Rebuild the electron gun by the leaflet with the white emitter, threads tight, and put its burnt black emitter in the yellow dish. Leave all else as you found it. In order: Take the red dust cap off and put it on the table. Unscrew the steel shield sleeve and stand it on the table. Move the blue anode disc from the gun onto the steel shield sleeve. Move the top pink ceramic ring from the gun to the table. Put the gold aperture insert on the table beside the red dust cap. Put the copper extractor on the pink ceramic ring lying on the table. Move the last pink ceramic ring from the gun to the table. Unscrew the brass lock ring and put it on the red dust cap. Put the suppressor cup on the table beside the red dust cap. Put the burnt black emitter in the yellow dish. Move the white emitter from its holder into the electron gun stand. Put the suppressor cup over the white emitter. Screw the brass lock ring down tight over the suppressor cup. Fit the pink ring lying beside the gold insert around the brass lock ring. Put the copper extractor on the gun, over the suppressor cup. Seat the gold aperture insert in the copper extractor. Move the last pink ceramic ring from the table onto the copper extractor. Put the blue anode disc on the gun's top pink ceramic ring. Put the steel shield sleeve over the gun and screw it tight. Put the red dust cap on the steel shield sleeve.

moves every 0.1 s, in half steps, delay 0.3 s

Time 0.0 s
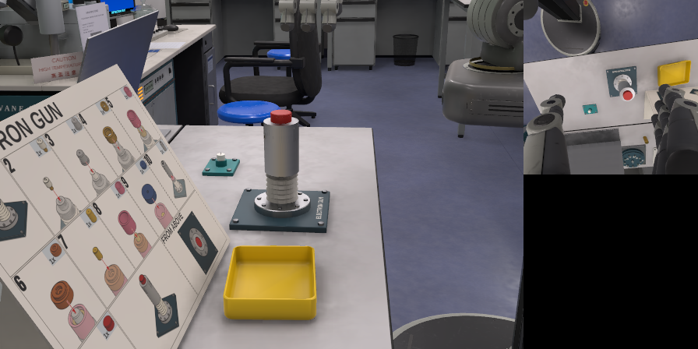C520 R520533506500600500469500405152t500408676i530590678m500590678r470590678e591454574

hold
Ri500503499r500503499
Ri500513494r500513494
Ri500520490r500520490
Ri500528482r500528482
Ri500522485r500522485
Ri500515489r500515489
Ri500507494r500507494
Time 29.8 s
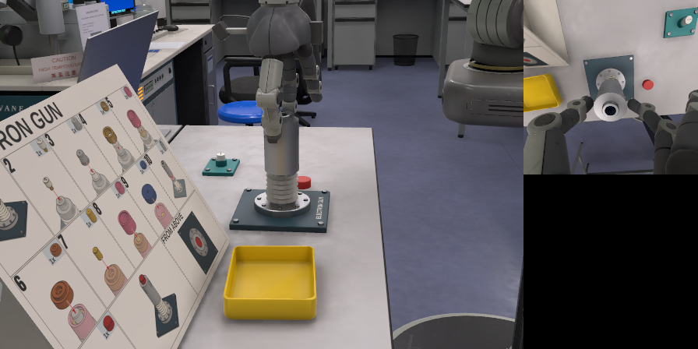C520 R503573495500600500528500596057t500459676i530625657m500539678r470625657e573467553

Rt500508498i500497503m500487496r500497503
Rt500515496i500493506m500476492r500493506
R500500502500486500500t500520494i500493506m500470490r500493506
R500500500500446500500t500519495i500492506r500492506
R500498500500412500500t500520495i500492506m500471491r500492506
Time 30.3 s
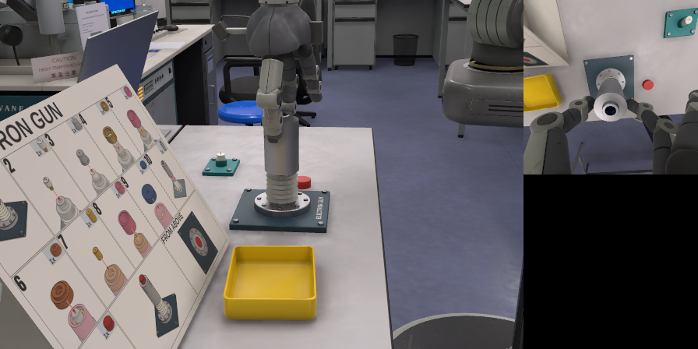C520 R503574495500600500528500596051t500461676i530625657m500536678r470624657e573467553

R500498502500400500500t500519495i500492506r500492506
R500498502500398500500i500492505r500492505
R500498502500398500500i500492505r500492505
R500498502500398500500i500492505r500492505e482504521
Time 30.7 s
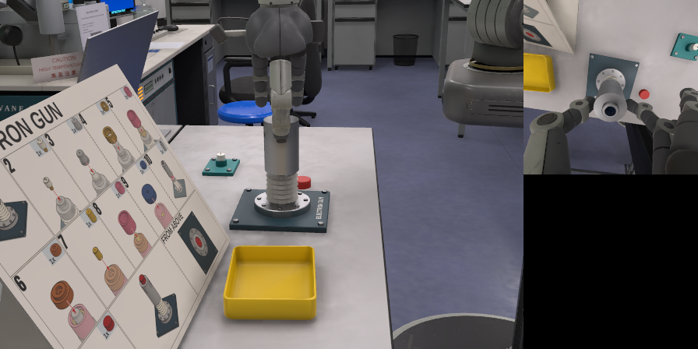C520 R503574495500600500490500600048t500462675i530615665m500534677r470615665e572467555

R500498502500398500500i500492505r500492505
R500498502500398500500
R500498502500398500500
R500500502500398500500
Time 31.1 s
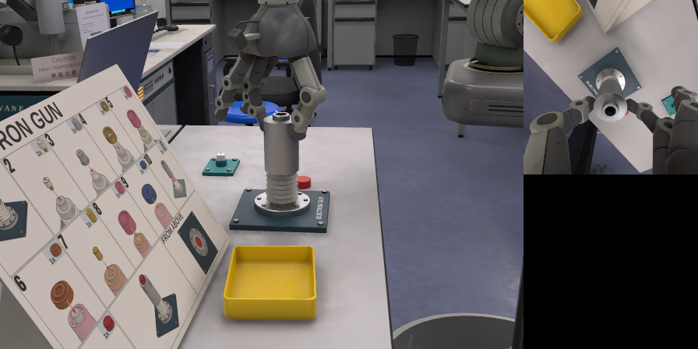C520 R503574494500600500422500563048t500462675i530606671m500534677r470606671e568468559

R498500502500398500500
R498498502500400500500
R498498502500400500500
R498500502500398500500
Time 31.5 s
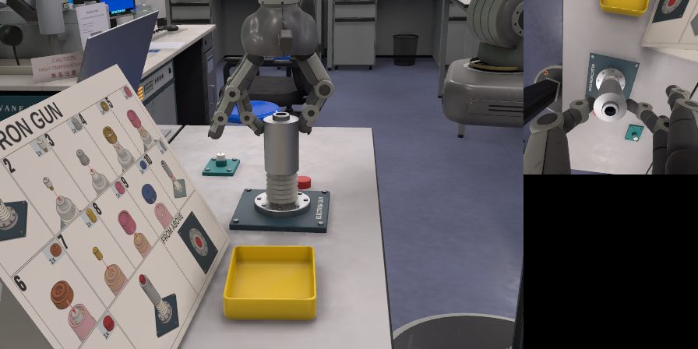C520 R503574494500600500401500488048t500462675i530600674m500534677r470600675e565469562

R498500502500398500500
R498498500500398500500e480510521
R498498500500398500500
R498500500500398500500
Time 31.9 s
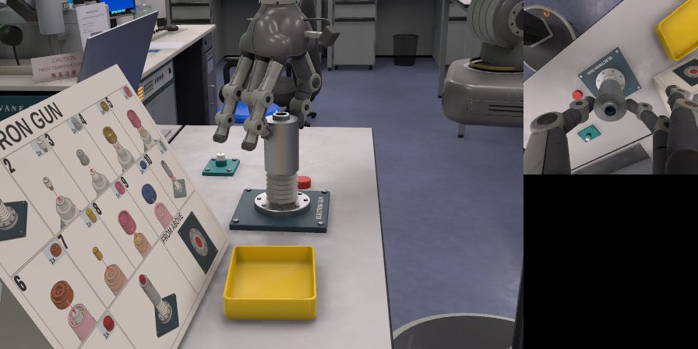C520 R503574494500600500438500421048t500462675i530600674m500534677r470600675e562470566

R498500500500398500500
R498498500500398500500
R498498500500398500500
R500500500500398500500
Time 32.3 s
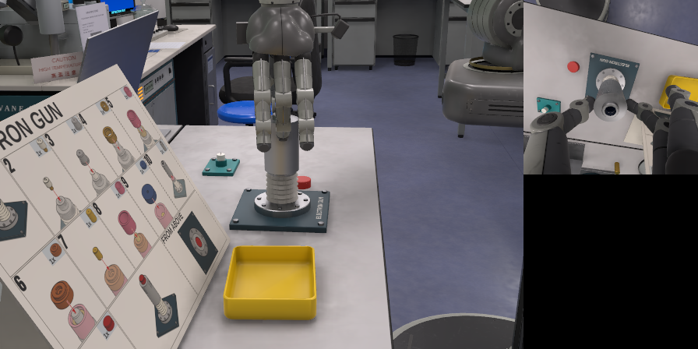C520 R503574494500600500513500401048t500462675i530600675m500534677r470600675e558472570

R500500500500400500500
R500498500500402500500
R500500500500404500500e473522524
R500500500500404500500e452544540
